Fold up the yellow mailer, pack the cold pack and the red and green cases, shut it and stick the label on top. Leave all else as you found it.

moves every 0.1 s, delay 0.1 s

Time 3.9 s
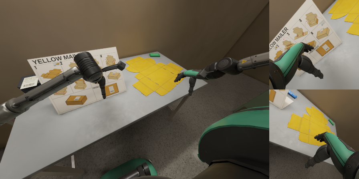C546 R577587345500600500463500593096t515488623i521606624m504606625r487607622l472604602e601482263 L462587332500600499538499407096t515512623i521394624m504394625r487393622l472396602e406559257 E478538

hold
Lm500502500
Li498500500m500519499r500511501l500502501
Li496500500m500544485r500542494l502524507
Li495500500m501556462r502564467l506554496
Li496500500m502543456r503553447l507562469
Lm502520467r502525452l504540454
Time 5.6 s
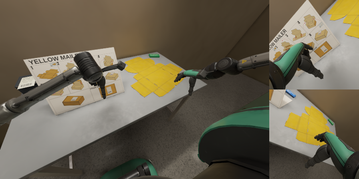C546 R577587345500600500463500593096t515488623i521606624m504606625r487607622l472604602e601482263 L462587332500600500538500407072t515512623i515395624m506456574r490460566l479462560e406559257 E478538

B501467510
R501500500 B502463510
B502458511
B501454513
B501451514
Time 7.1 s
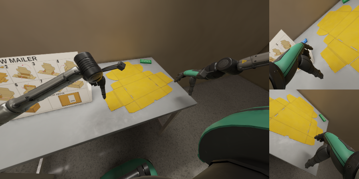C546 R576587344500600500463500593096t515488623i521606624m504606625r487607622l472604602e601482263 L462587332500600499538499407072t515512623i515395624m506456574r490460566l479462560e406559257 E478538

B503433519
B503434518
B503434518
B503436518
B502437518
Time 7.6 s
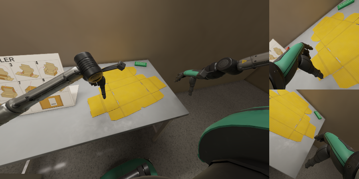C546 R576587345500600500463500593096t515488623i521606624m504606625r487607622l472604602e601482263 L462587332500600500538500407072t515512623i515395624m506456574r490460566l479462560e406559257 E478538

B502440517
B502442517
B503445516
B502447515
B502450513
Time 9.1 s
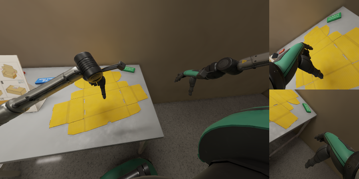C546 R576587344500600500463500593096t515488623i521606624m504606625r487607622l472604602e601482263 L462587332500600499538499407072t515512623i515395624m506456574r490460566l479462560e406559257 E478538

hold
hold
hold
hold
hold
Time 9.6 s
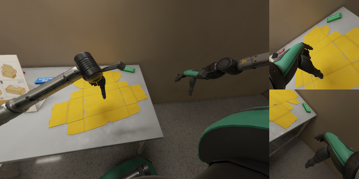C546 R577587345500600500463500593096t515488623i521606624m504606625r487607622l472604602e601482263 L462587332500600500538499407072t515512623i515395624m506456574r490460566l479462560e406559257 E478538

E503500
E521500
E549500
E576500
E585500
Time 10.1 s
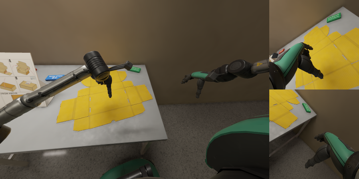C547 R593587332500600500477500597096t515488623i521606624m504606625r487607622l472604602e605482248 L478587336500600499524499403072t515512623i515395624m506456574r490460566l479462560e411559270 E486538

E570500
hold
hold
hold
hold
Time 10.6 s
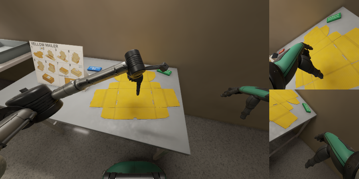C547 R615587307500600500501500600096t515488623i521606624m504606625r487607622l472604602e607482222 L504587338500600499500499400072t515512623i515395624m506456574r490460566l479462560e424559290 E500538

hold
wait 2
Le503508498
Le509522493
Le515533488
L499500500e519535486
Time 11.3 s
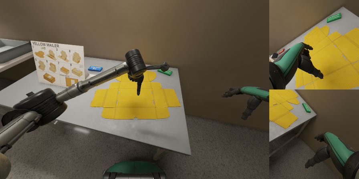C547 R615587307500600500501500600096t515488623i521606624m504606625r487607622l472604602e607481222 L504586338500600499500499400072t515512623i515395624m506456574r490460566l479462560e427566288 E500538

Le521534484
L499501500e524532483
Le525529482
L499501500500499500500e519519487
Le509508494
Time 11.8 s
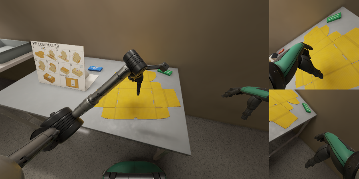C547 R615587307500600500501500600096t515488623i521606624m504606625r487607622l472604602e607481222 L504586338500600499500499400072t515512623i515395624m506456574r490460566l479462560e438581280 E500538

hold
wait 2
R498499502501501501500
R496499506504502503500
R492498511507504505500
R490496515509506507500
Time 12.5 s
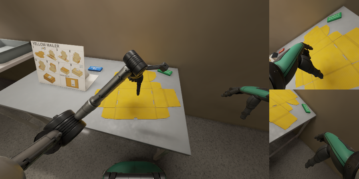C547 R614587309498600504503496600096t515488623i521606624m504606625r487607622l472604602e609483222 L504587338500600500500500400072t515512623i515395624m506456574r490460566l479462560e439581280 E500538

R488495519511508508500
R486493523513510510500
R486491525515513512500e514518497
R487489526516516514500
R489489525516518516500
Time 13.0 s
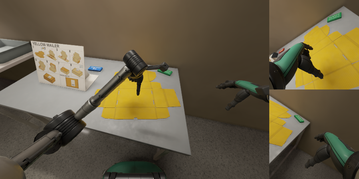C547 R607583321483595527523477595096t515488623i521606624m504606625r487607622l472604602e614490221 L504587338500600500500500400072t515512623i515395624m506456574r490460566l479462560e439581280 E500538

R490489525515521517500e517528498
R492490522514523518500e518531499
R493493518511525518500e517534501
R494497513508527519500e516536504
R493505507503528519500e515540507
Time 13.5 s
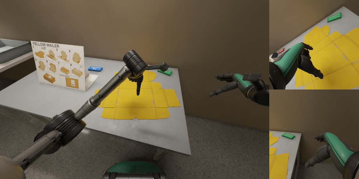C547 R602578333474578557565470570096t515488623i521606624m504606625r487607622l472604602e623506221 L504586338500600500500500400072t515512623i515395624m506456574r490460566l479462560e439581280 E500538

R490511502498527517500e514542510
R483519496490524514500e512546516
R475525492481515509500e508549521
R470526491475502502500e505548522
R470523494475489496500
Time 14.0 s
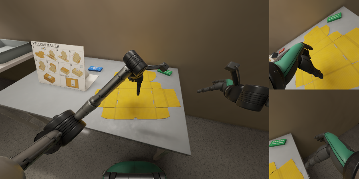C547 R594587332477581554591497542096t515488623i521606624m504606625r487607622l472604602e628529229 L504586338500600500500500400072t515512623i515395624m506456574r490460566l479462560e439581280 E500538

R474516498478480493500
R478512500480475493500 L500500499
R480507502483472493500
R482505504486470493500
R483503505489468493500
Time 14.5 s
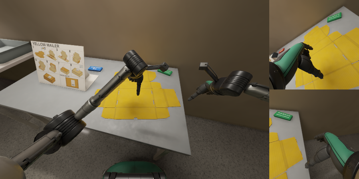C547 R581595330475596512569509572096t515488623i521606624m504606625r487607622l472604602e626543237 L504586338500600500500500400072t515512623i515395624m506456574r490460566l479462560e439581280 E500538

R484502504491467494500e494519512
R484501504493467495500e493520512
R484500504494467496500e493518512
R485498505496467497500e492517513
R485497505498468497500e492515512
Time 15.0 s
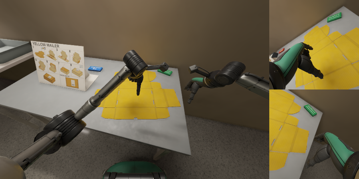C547 R573595331485598486520517597096t515488623i521606624m504606625r487607622l472604602e623552244 L504587338500600500500500400072t515512623i515395624m506456574r490460566l479462560e439581280 E500538

R486497505499469498500e492514512
R486496505501469499500e492513511
R487496505502470500500e492514510
R487495506504472500500e492512509
R488495506505474500500e492511509
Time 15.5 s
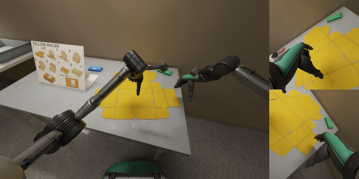C547 R566594334497598482467516593096t515488623i521606624m504606625r487607622l472604602e619559250 L504586338500600500500500400072t515512623i515395624m506456574r490460566l479462560e439581280 E500538

R489495506506476501500e492510508
R489495505506477501500e492510508
R491495505506480501500e493508507
R491495505506482501500e493507506
R492496504505485502500e494506506
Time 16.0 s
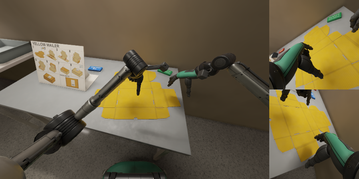C547 R561591337501600491433507574096t515488623i521606624m504606625r487607622l472604602e615564253 L504586338500600500500500400072t515512623i515395624m506456574r490460566l479462560e439581280 E500538

R493496504505487501500e495505505
R495497503504489501500e496505504
R496497503504492501500
R497498502503494501500
hold
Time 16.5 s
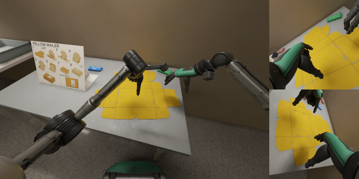C547 R558590339500600499420501560096t515488623i521606624m504606625r487607622l472604602e613566255 L504586338500600500500500400072t515512623i515395624m506456574r490460566l479462560e439581280 E500538

R499499500
hold
hold
hold
R483508507500494500500 L493513485502495502500t500495501i500510501e486502496
R465516514500488500500 L486527470504490505500t500490501i500515501e478509488
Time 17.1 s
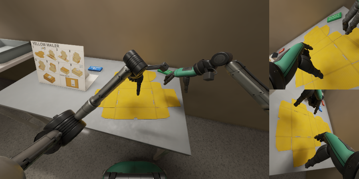C547 R556591341500600500417500556096t515488623i521606624m504606625r487607622l472604602e611567257 L503588336499600501503501400070t515511623i515397624m506456574r490460566l479462560e437581279 E500538

R454520517500485500500 L482536462505486506500t500489501i500516497e478516481
R454520517500485500500 L482536462505486505500t500489500i500513489e487521475
R455520517500485500500 L483535462505486506500t500489495i501513483e490522472
R456520517501485500500 L483535462505486506500t500488487i501511486e497527463
R456519517501485501500 L483535462505486506500t500488483i500503492e505534448
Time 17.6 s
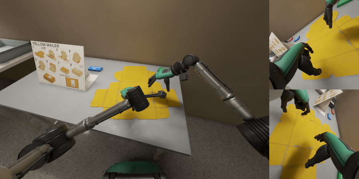C547 R533601349500600499405501532096t515488623i521606624m504606625r487607622l472604602e594572273 L494606318488599509525512404038t516492620i516422609m506456574r490460566l479462560e430592266 E500538

R455520517501485501500 L484534463504487505500t500491486i500503498e508533444
R455520517501485500500 L489521476503491504500t500495493e506519463
R458519516501486500500 L495509490t500496498
R473512511 Li500503500l500499499
R490505504500497500500 Lt501493499i501507498m500500498r500499498l501499498
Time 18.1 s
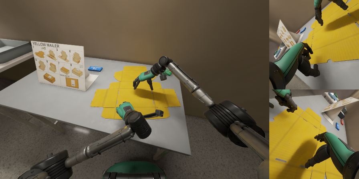C547 R512611357500600499400500509096t515488623i521606624m504606625r487607622l472604602e574571284 L489615307482598512536517408026t516482607i516426607m506456574r490460566l478461560e432600250 E500538

L501499500t500498500i500501500m500500501r500499500l500500499
Li500498501m500500501
R501499500 Lt500502500m500500501r500500501l500500501
hold
hold
